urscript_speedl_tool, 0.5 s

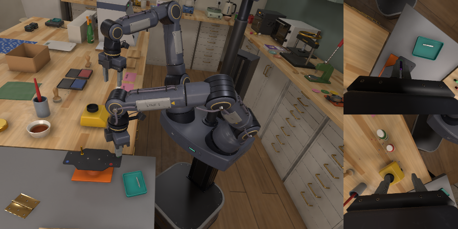R -198 488 873, 0 100 -1, 92 0 -40, 60. L -114 614 570, 0 100 0, 47 0 -88, 5. Camera 702, 8 59 81, 99 -14 0

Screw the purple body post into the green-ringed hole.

speedl(in_tool([0.000, 0.000, 0.000, 0.00, 0.00, 0.00]), a=5) # right
rq_move(117) # right
speedl(in_tool([0.000, 0.001, 0.000, 0.00, 0.00, 2.22]), a=5) # left
rq_move(255) # left
